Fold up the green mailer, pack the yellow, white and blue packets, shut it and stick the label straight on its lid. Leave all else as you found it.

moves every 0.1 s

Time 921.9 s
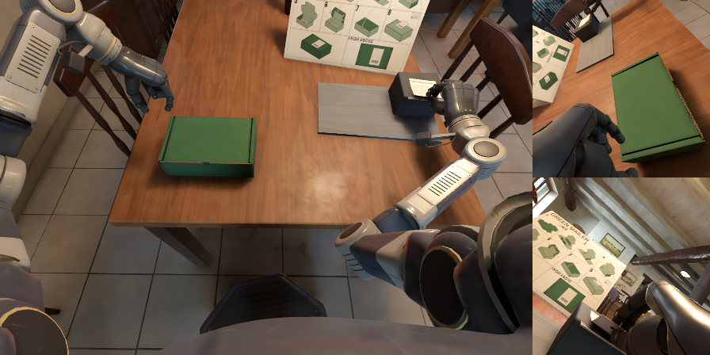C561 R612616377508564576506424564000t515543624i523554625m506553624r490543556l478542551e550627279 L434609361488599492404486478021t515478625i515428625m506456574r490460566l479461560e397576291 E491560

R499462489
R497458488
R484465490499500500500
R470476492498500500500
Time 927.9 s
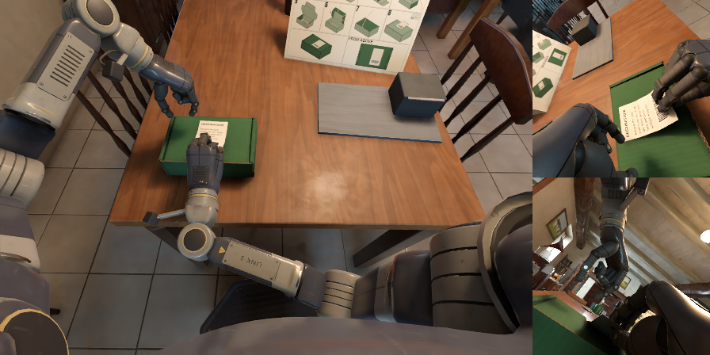C561 R463622341500550586499414550000t515543624i523554625m507553624r490543556l478542551e537631256 L450613360488599492404486478021t515478625i515428625m506456574r490460566l479461560e402579294 E491560

L529520498500501500500e511511503
L517514498
L506504499
hold
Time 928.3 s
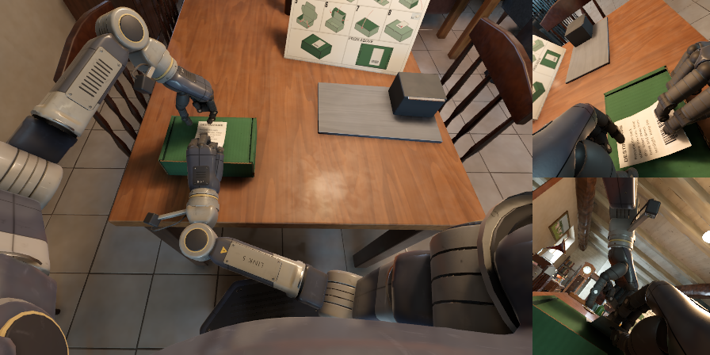C561 R463622341499550586499414550000t515542624i524554624m506553624r490543556l478542551e538631256 L458619360487599492403486479021t515478625i515428625m506456574r490460566l479461560e405581295 E491560

hold
hold
L501499499
L502498499
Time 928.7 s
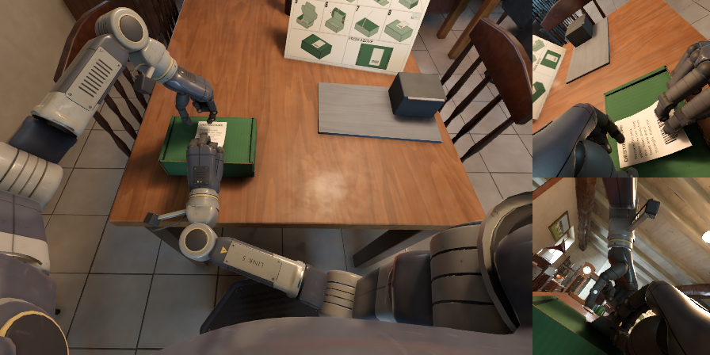C561 R463622341499550586499414550000t515542624i524554624m506553624r490543556l478542551e538631256 L458619360488599492403486479021t515478625i515428625m506456574r490460566l479461560e405581295 E491560

hold
hold
hold
L501505500
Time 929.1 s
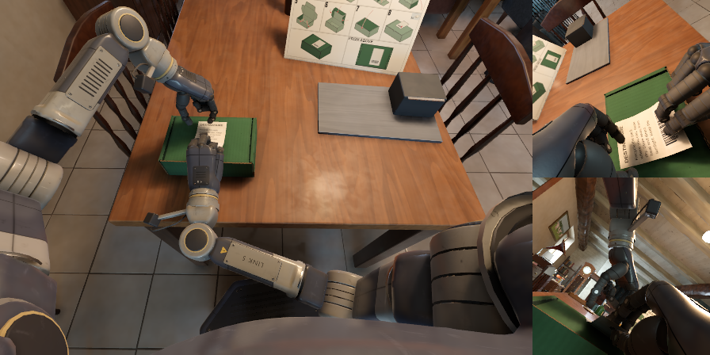C561 R463622341499550586499414550000t515542624i524554624m506553624r490543556l478542551e538631256 L458619360488599492403486479021t515478625i515428625m506456574r490460566l479461560e405581295 E491560

L502510500
L502512499
L502511499
L501507499
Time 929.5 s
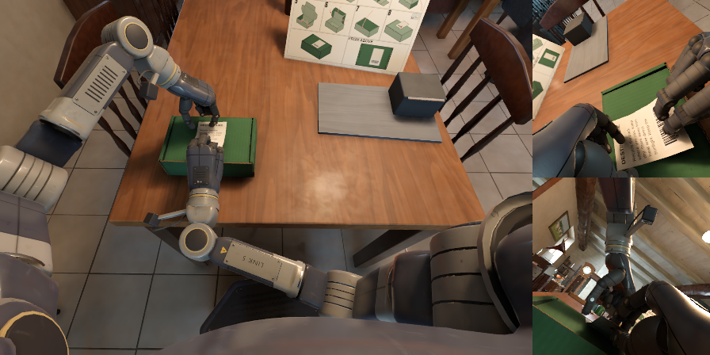C561 R463622341499550586499414550000t515542624i524554624m506553624r490543556l478542551e538631256 L459623360488599492403487478020t515478625i516430625m506456574r490460566l479461560e406584295 E491560

R501499500
Li499497501
hold
Rt501508498i499497499m499495498 Li499496501
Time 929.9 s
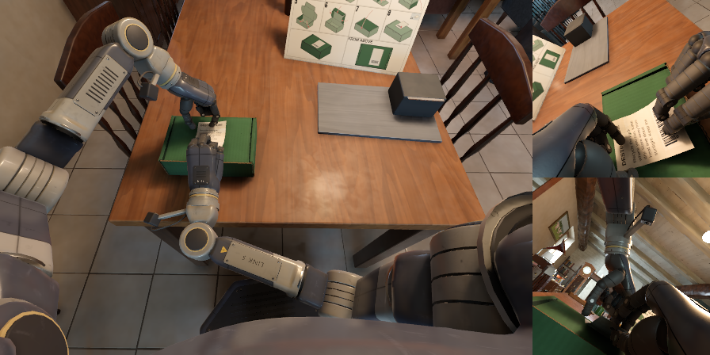C561 R463621341499550586499414550000t515542624i524553624m506553624r490543556l478542551e538631256 L459623361489599492403488478020t515478625i515430625m506456574r490460566l479461560e406584295 E491560

Rt500503499i500499499m500498499
R501499500t500499500i500501500m500501500 Li499495501
R501498499t500498500i500502500m500502500
R501498498t500496500i500504500m500503500 Li499494502
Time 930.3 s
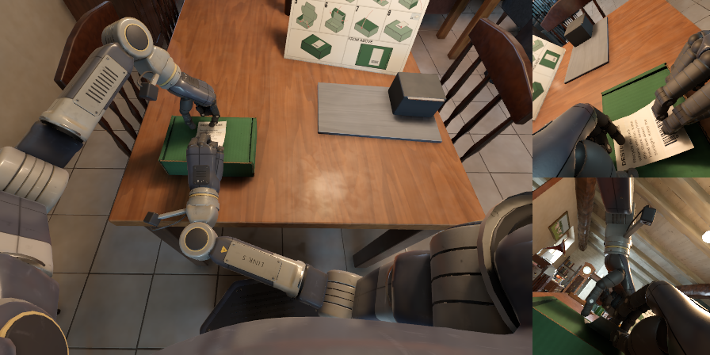C561 R463621341499550586499414550000t516541624i524555624m506554624r490543556l478542551e538631256 L459623361489599492403488478020t515478625i515430625m506456574r490460566l479461560e406584295 E491560

R500499494t500495500i500505500m500504500
R500499489t499489500i500508501m500508501r500498504l500498504 Li499493502
R500498485t499490500m500507501l500499503
R500497483t499491499i500504501m500506501r500498507l501498506 Li498491501
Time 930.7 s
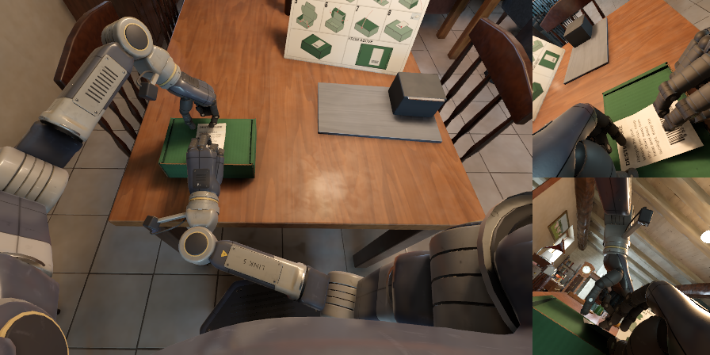C561 R464621338500550586499414550017t516530625i524563625m506562625r490541559l478540554e538631256 L459623360489599492403488479019t515478625i516432626m506456574r490460566l479461560e406584295 E491560

R500497477t499494499i500502500r500500504 Li497490501
R501497472i500501500r500500502l500500503 Li497489501
R506498475500500500500t499497500r500500502l500500502 Li496487501
R514502484500501500500r500499503l500500502 Li497488500
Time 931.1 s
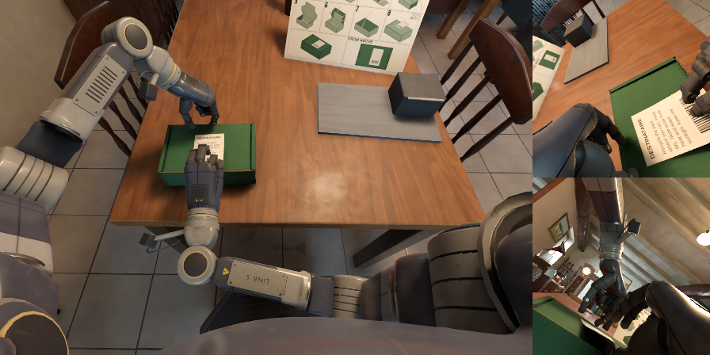C561 R465620329499550587499413550025t515525624i524564625m506565625r490541563l478540558e542631255 L459623360489599492403488479020t515478625i515431625m506456574r490460566l479461560e406584295 E491560

R520505494500502500500t499500500r500500502 Li497488500
R525507499500503500500t496500500r500500502
R527507500500503500500
R525507500t495499501 Li499494501
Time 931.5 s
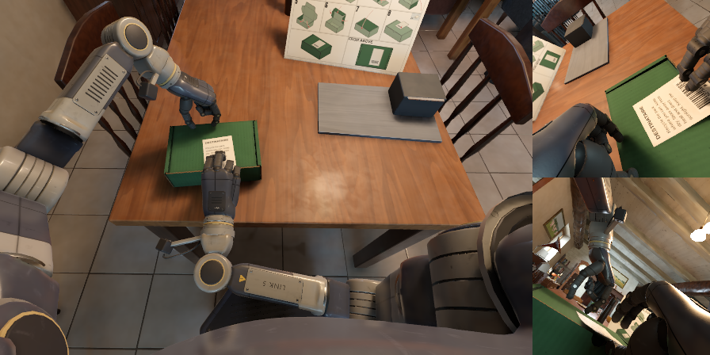C561 R474623327502550587501413550023t517527624i524564625m506565625r490540566l478539559e550632253 L459623361490599492403488479023t515478625i514424625m506456574r490460566l479461560e406584295 E491560

R517509504500502499500t495500501 Li499495501
R509512508 Li499498501
R504514510t495501500 Li500500501
R502514509t498500500 Li500502501
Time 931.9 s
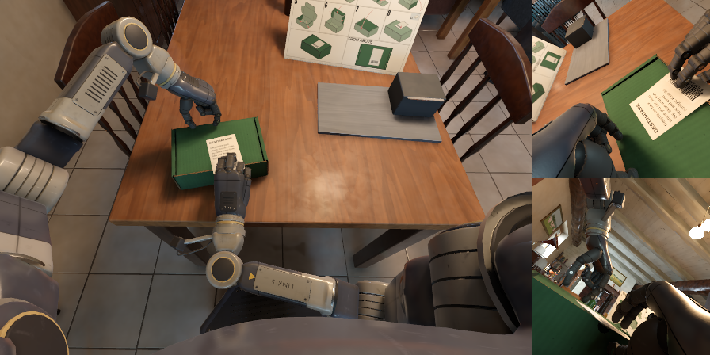C561 R478627329503550587501413550023t512527625i524564625m506565625r490540566l478539559e553632253 L459622361490599493403489479025t515478625i513421626m506456574r490460566l479461560e406584295 E491560

R501510507t501502500 Li501503500
Rt503502500 Li501504500
Rt504502500 Li501505500
Rt505501500 Li502506500
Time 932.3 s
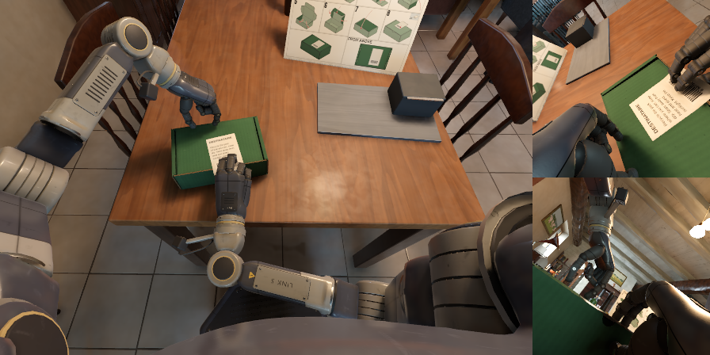C561 R478629330503550587501413550022t511528624i524565625m506566626r490540566l478539559e553632253 L459622361490599493403489478024t515478625i513422626m506456574r490460566l479461560e405584296 E491560

R501503505500500500500t506502500 Li502507500
R501500502499498500500t506502500 Li502508500
R501498499498495500500t507502500m500498499 Li502509500
R501496497498493500500 Li502509499
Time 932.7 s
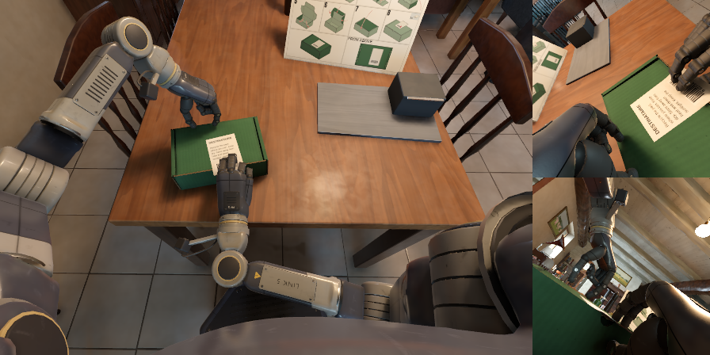C561 R479629329499552585498415552022t516528624i524565625m506565625r490540566l478539559e555631252 L459622361490599493403489478023t515478625i514424626m506456574r490460566l479461560e405584295 E491560

R501494495497492500500t504502500 Li502509499
R501493495495489499500t501501500 Li502510499
R500493496494487499500t498500500m500501500 L496507497i502509499
R501493496494486500500t497499500m500501501
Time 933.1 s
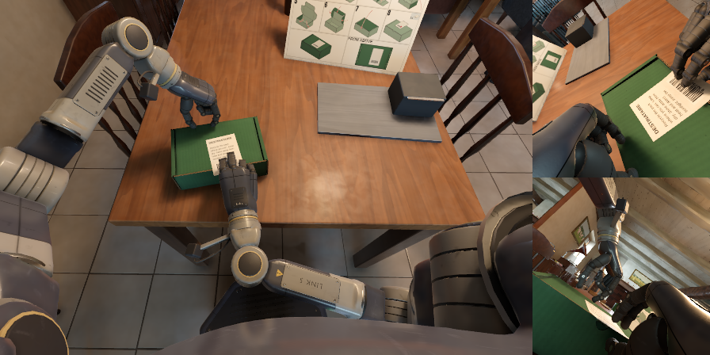C561 R479626327487558581490418557020t518530624i524565625m506564625r490540566l478539559e563630249 L459623361490599493403488478021t515478625i516429625m506456574r490460566l479461560e405584295 E491560

R500494496495487500500e521495497
R500496497497492500500
Li500503500
Li500502500
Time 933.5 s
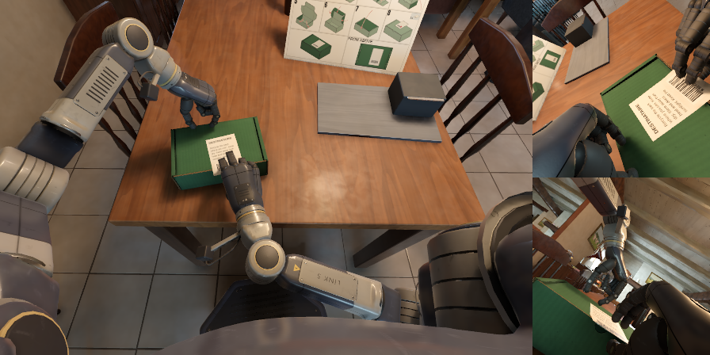C561 R478625326477562575482422559021t515529624i524565625m506565626r490540566l478539559e569629248 L459623361489599492403488478020t515478625i516431625m506456574r490460566l479461560e405584295 E491560

hold
Li500501500
hold
R499500500 Li499500500
hold
R499500500 Li499499501
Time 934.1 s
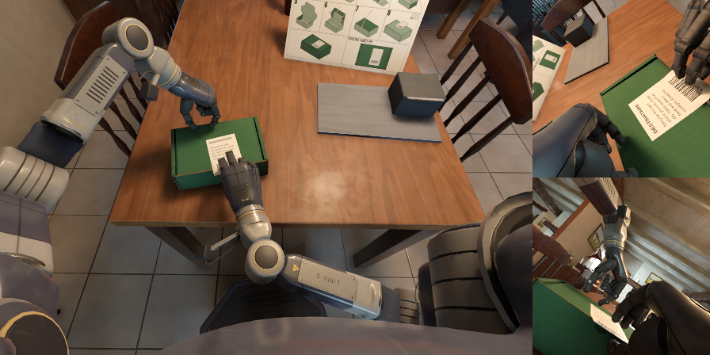C561 R478625326478562575482421559021t515529624i524565625m506565626r490540566l478539559e569629248 L459623361489599492403488478020t515478625i515431625m506456574r490460566l479461560e405584295 E491560

hold
Li499498501
hold
Rt500505500i500495500m500494500
Li500497500
Ri500495500m500494499
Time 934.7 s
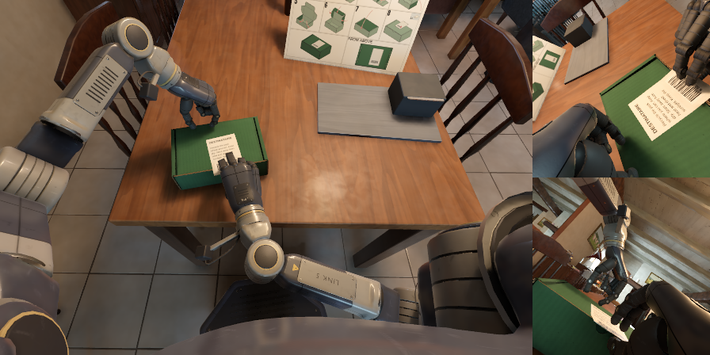C561 R478625326478562575482421559012t515533624i524560625m506560626r490540566l478539559e568629249 L459623361489599492403488479020t515478625i515430625m506456574r490460566l479461560e405584295 E491560

Rt500504500i500495500m500494499 Li500496501
Rt500504500i500495500m500495500
Rt500504500i500495500m500496500 Li499496501
Rt500504500i500494500m500495500
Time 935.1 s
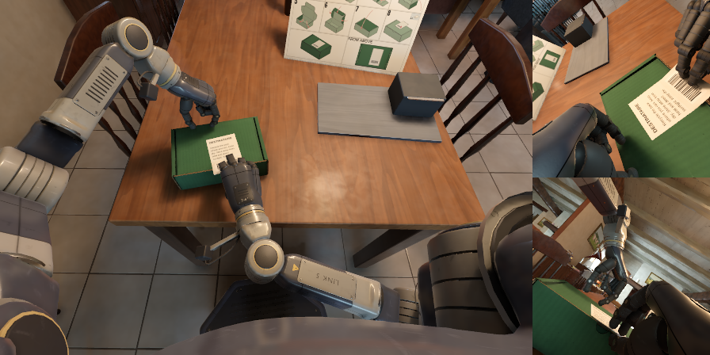C561 R478625326478562575482421559002t515537624i524555626m506554625r490540566l478539559e569629249 L459623361489599492403488479020t515478625i515430625m506456574r490460566l479461560e405584295 E491560

Rt500504500 Li499495501
Rt500501500i499498500m500499500
Rt500507497i499498498m500498498r500500499 Li499495501
Rt501512495i498496497m499496497r500500497l500500497
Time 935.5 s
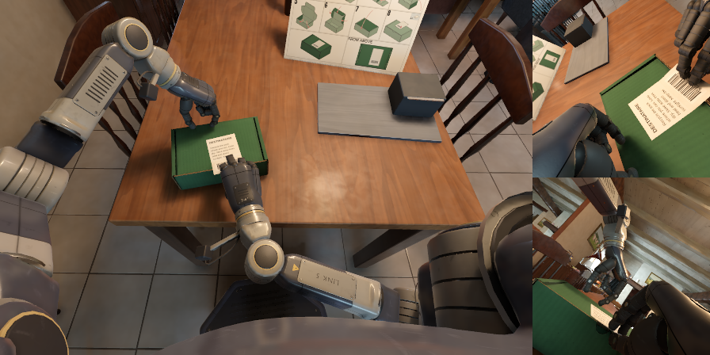C561 R478625326478562575482421559000t515539624i524553625m507553625r490540566l478539559e569629249 L459623361489599492403488479021t515478625i515429625m506456574r490460566l479461560e406584295 E491560

Rt501515494i498494497m499494496l501500497
Rt501512496r500500497 Li499494501
R500500499m500493496r500500497l501501498
Ri499493497l501501498
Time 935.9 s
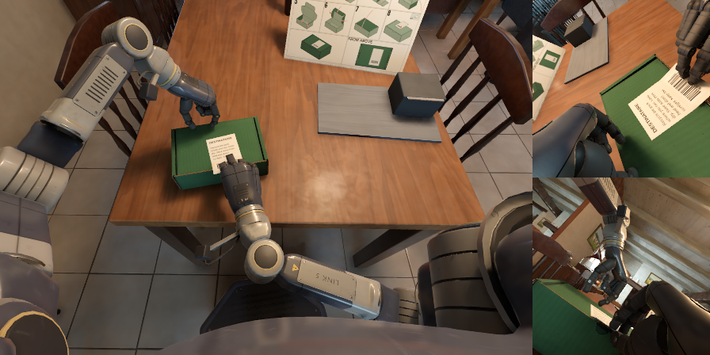C561 R478625326478562575483421559000t515540624i523553625m506553625r490540562l479540556e568629249 L459623361489599492403488479021t515478625i515429625m506456574r490460566l479461560e406584295 E491560

Rr500500497l500500498 Li498494501
R500500500m499493497r500500497l500500498 Li498493501
hold
Ri498494498r500501497l500501498
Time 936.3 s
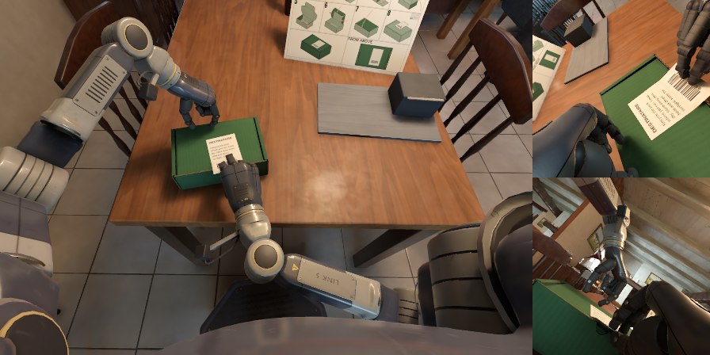C561 R478625327478562575483421559000t515540624i524552625m506553625r490540559l479540553e568629249 L459623361489599492403488479021t515478625i515429625m506456574r490460566l479461560e405584295 E491560

hold
R500497500 Li499493501
R500493500r499501499l500501499 Li499492501
R500491500
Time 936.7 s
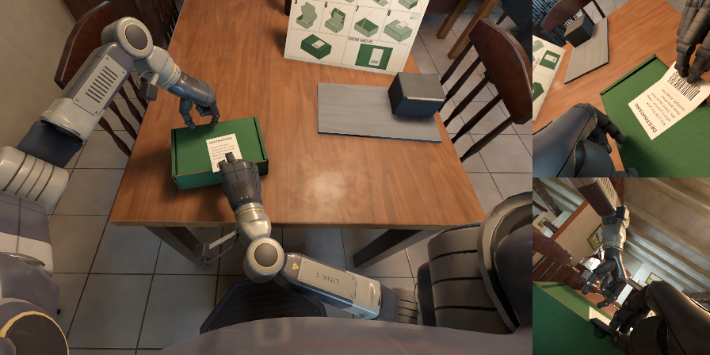C561 R478624327478562575482421559000t515541624i523553625m506553625r490541557l478541552e568629249 L459623361489599492403488479021t515478625i515429625m506456574r490460566l479461560e406584295 E491560

R501490500
R500489500r500501499
R500489501 Li498492501
R500489500
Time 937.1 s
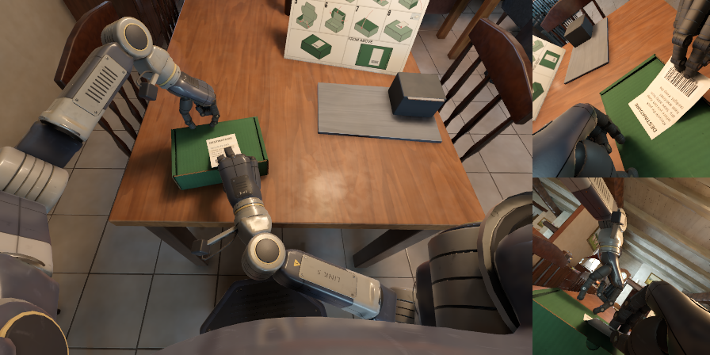C561 R478619327478562575482422559000t515541624i523553625m506553625r490542556l478542551e567629249 L459623360489599492403488479021t515478625i515429625m506456574r490460566l479461560e406584295 E491560

R500489500
R501490499 Li498491501
hold
R501498498
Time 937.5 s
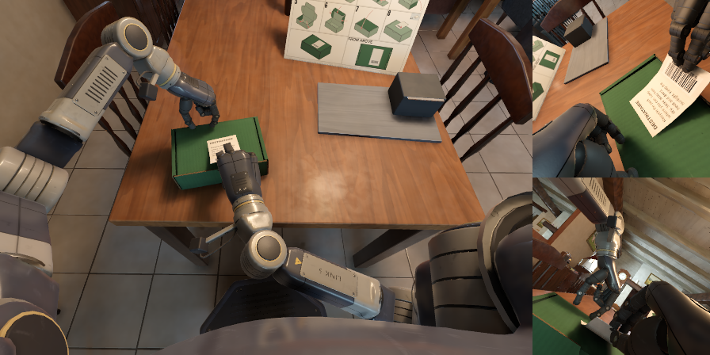C561 R478616328478562575482421559000t515541624i523552625m506552625r490543556l478542551e565630249 L459623361489599492403488479021t515478625i515428625m506456574r490460566l479461560e405584295 E491560

hold
hold
hold
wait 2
R501500501
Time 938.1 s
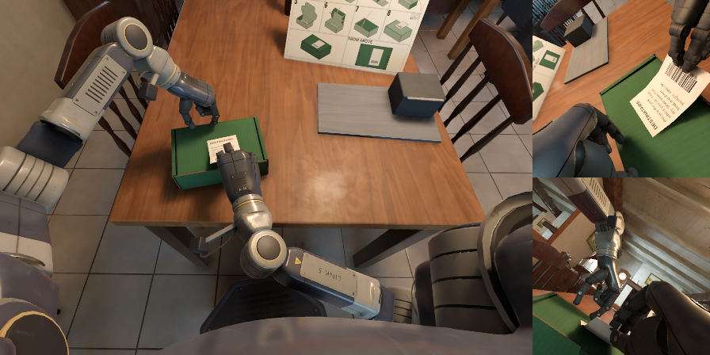C561 R478616328478562575482421559000t515541624i523552625m506552625r490543556l478542551e565630249 L459623361489599492403488479021t515478625i515428625m506456574r490460566l479461560e406584295 E491560

hold
hold
Li498491501
R500498500 L499505499500499502500
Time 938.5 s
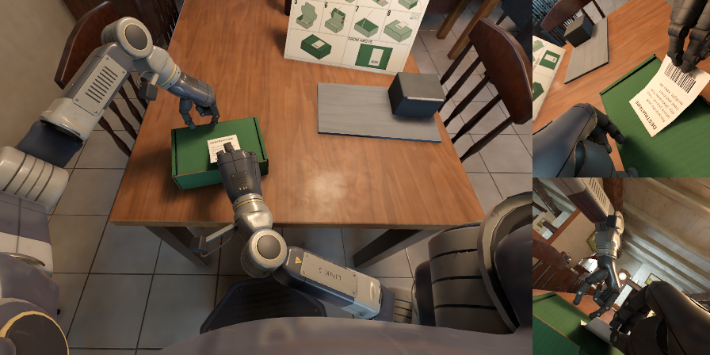C561 R478616328478562575482421559000t515541624i523552625m506552625r490543556l478542551e565630249 L459623361489599492403488479021t515478625i515428625m506456574r490460566l479461560e406584295 E491560

R499490502 L497494498i498490500
R498481505 L493482496500497501500
R497477507502500500500 L487478489500492501500i500500499
R495479508503501500500 L481481481500488501500i501507500e477498482
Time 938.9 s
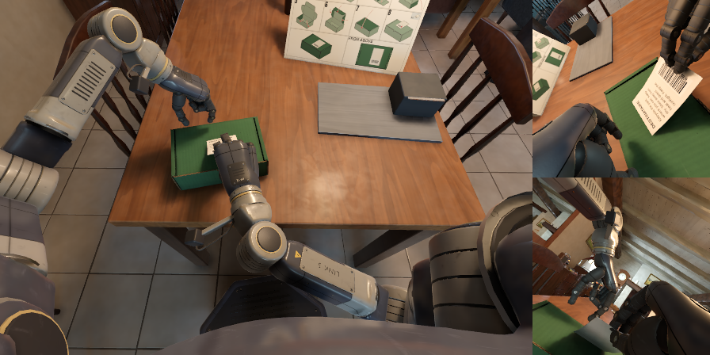C561 R477609330478561576482421559000t515541624i523552625m506552625r490543556l478542551e561631249 L455617358488599491405486473025t515478625i513420625m506456574r490460566l479461560e402583292 E491560

R491483510505503501500 L478484478500486500500i501508500
R488486513507504502500 L479486480500487500500i501506500
R487488515508503503500 L488492488499492500500
R488490515507503502500
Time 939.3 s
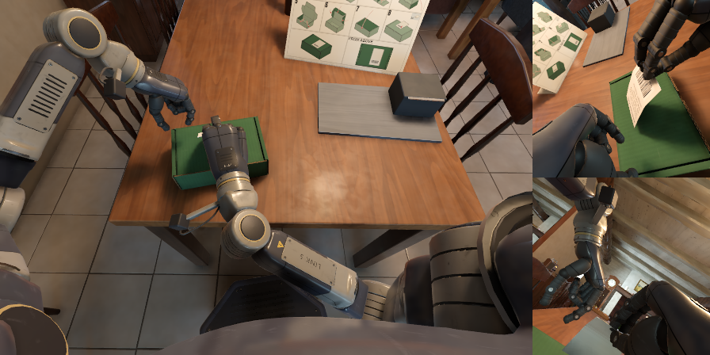C561 R472602336480553582487415552000t515541624i523552625m506552625r490543556l478542551e552632252 L447611351490599490411487456022t515478625i515428625m506456574r490460566l479461560e394583284 E491560

R492498515504502501500
R496505513
R499512506
R501517498
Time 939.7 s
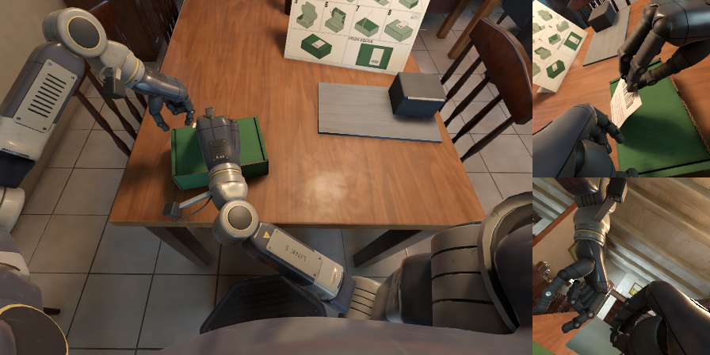C561 R469604341481551584488414549000t515541624i523552625m506552625r490543556l478542551e548632252 L447611350490599489411486456021t515478625i515428625m506456574r490460566l479461560e394583284 E491560

R503517494
R503515492
R503513491
R502511491t500510496i499494498m499493497r500501500
